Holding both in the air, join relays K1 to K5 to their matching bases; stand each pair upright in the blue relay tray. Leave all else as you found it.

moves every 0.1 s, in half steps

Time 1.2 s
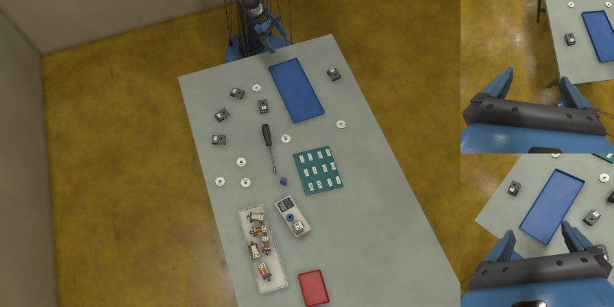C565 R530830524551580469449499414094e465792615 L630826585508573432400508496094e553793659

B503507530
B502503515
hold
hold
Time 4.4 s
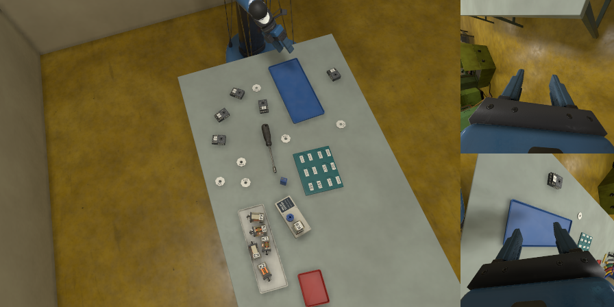C565 R536843525553580471557442443064e469806612 L633839590511573432477568569053e554806661

R500500500446418530500 L500500500510576431500
R500500500446418530500 L500500500510576431500
R500500500445416532500 L500500500509576428500
R500500500445418532500 L500500500509574428500
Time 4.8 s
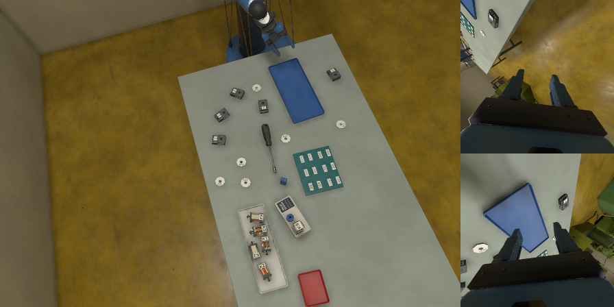C565 R536844525553580471585453524064e469806613 L633839590511573432561549562053e554806661

R500498500446418530500 L500500500510574431500
R500498500447418533500 L497500498509572435500
R500500500445418532500 L490506486509550459500
R500500500446416530500 L479514469508528484500
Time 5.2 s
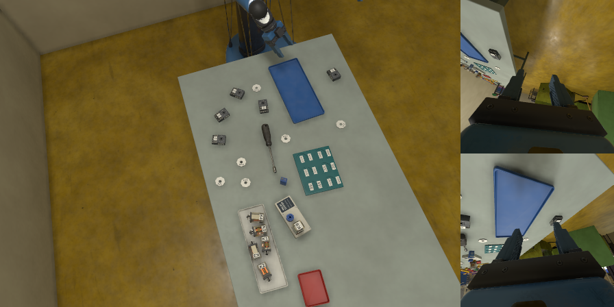C565 R536843525553580471555494583064e469806613 L632840587509574433595515528053e555806662

R499500502448418531500 L466524448510524495500
R500500500445418532500 L454532434512528496500
R500500500445416532500 L451534427513530494500
R500500500445416532500 L450532429514530492500
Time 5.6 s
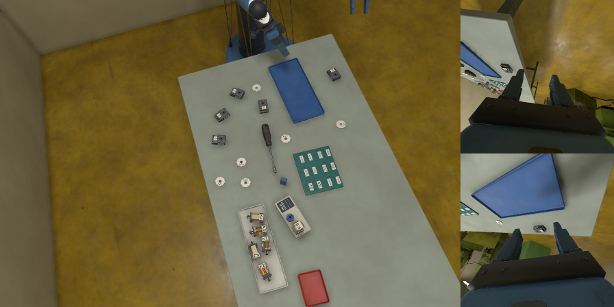C565 R536843525553580471492539592064e469806613 L622847572498580440599508508053e562807660

R500500500446418530500 L450532429512532491500
R500500500451424531500 L452532430510532492500
R508504498468450525500 L454530434510530492500
R520506498484482518500 L460526440510526492500
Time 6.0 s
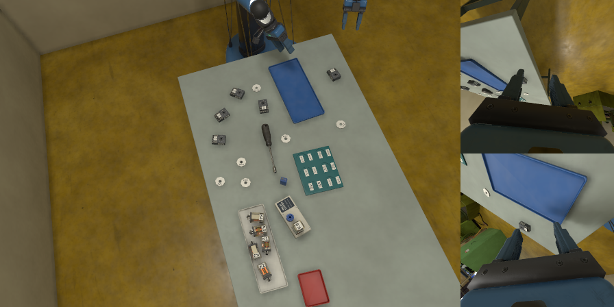C565 R538844525550581470445556562064e469806612 L612854557491585448599502485053e569807653

R532510498486494522500 L471520456506520494500
R542512497485494528500 L482512475504512498500
R544512497482492529500 L492504490
R544512497480492528500 L499500497500502500500
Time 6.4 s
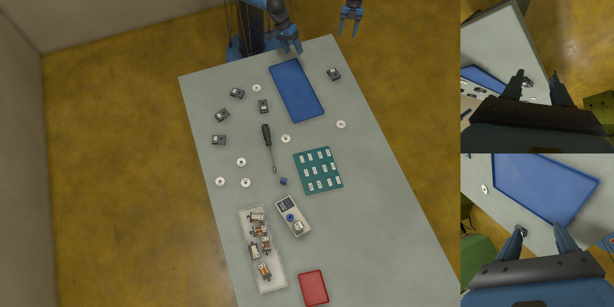C565 R547847524534586461431551552064e470807605 L608857552489587452597500478053e572807648

R543512496480490525500
R543510496480488525500
R543510496480486525500
R543508496478484524500
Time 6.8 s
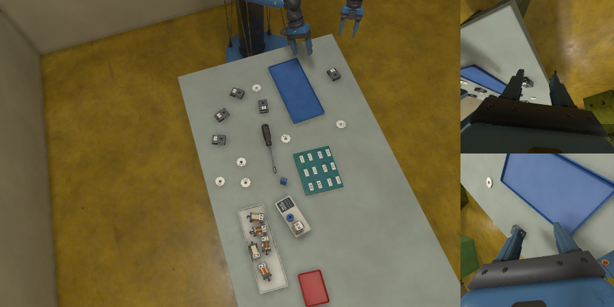C565 R556849523522584450418543536064e477807598 L609857552488587451597500477053e572807648

R541508495477484521500
R540508496476484520500
R542508497477482519500
R543506496477480519500
